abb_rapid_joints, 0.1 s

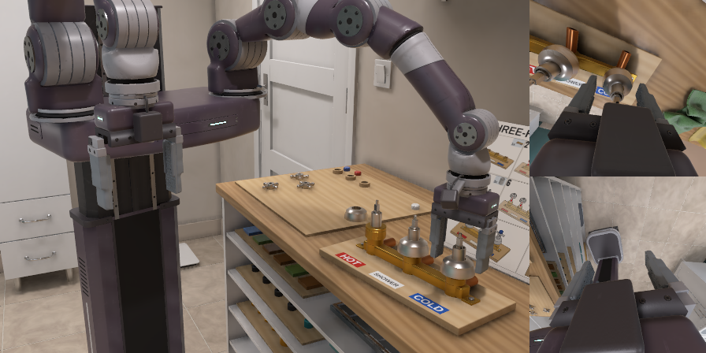R joints 3 0 37 111 0 32 -3, 359 -206 260, 0 0 -100, 0 -100 0, 94. L joints 9 68 14 55 0 45 84, 576 275 88, -1 0 -100, 100 5 -1, 73. Torso joints 860. Base. Camera 1013 -526 491, -74 61 -29, 64 77 -1
T_ROB_R: MoveAbsJ [3.4,0.3,37.4,110.6,-0.1,31.6,-3.4], vmax, fine, tool0;
T_ROB_R: g_MoveTo 94.0;
T_ROB_L: MoveAbsJ [9.4,67.5,13.9,54.5,-0.4,44.5,83.6], vmax, fine, tool0;
T_ROB_L: g_MoveTo 72.8;
Set_torso [860.1];
Set_base [0.0,0.0,0.0];

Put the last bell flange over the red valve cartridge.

T_ROB_R: MoveAbsJ [3.5,0.3,37.4,110.7,-0.1,31.6,-3.4], vmax, fine, tool0;
T_ROB_L: MoveAbsJ [9.5,61.1,13.9,58.3,-0.4,47.2,83.5], vmax, fine, tool0;
Set_base [-0.1,0.0,0.0];
